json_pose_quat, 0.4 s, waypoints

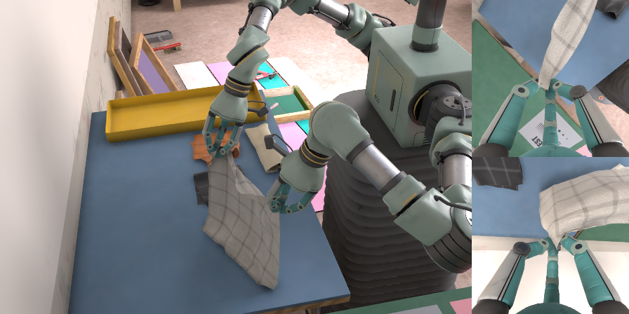R 569 112 264, 40 18 -90, 23 93 29, 0, tips 0 -2 145, 10 4 150, -3 7 147. L 453 319 252, 37 -14 -92, -26 -97 5, 0, tips 0 5 148, 9 -6 149, -6 -3 147. Base. Camera 609 1028 961, -8 -78 -62, -99 14 -5
{"right": {"position": [0.569, 0.112, 0.264], "rotation": [0.189, 0.141, 0.964, 0.120], "gripper": 0.000, "thumb": [0.000, -0.002, 0.145], "index": [0.010, 0.004, 0.150], "middle": [-0.003, 0.007, 0.147]}, "left": {"position": [0.453, 0.319, 0.252], "rotation": [0.049, 0.971, -0.122, 0.198], "gripper": 0.000, "thumb": [0.000, 0.005, 0.148], "index": [0.009, -0.006, 0.149], "middle": [-0.006, -0.003, 0.147]}, "base": [0.000, 0.000, 0.000]}

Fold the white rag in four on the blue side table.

{"right": {"position": [0.537, 0.093, 0.244], "rotation": [0.166, 0.135, 0.970, 0.117], "gripper": 0.016, "thumb": [0.000, 0.010, 0.137], "index": [-0.017, -0.010, 0.131], "middle": [0.016, -0.009, 0.131]}, "left": {"position": [0.421, 0.301, 0.233], "rotation": [0.043, 0.969, -0.122, 0.209], "gripper": 0.018, "thumb": [0.000, -0.014, 0.137], "index": [-0.016, 0.009, 0.132], "middle": [0.014, 0.009, 0.132]}, "base": [0.000, 0.000, -0.001]}
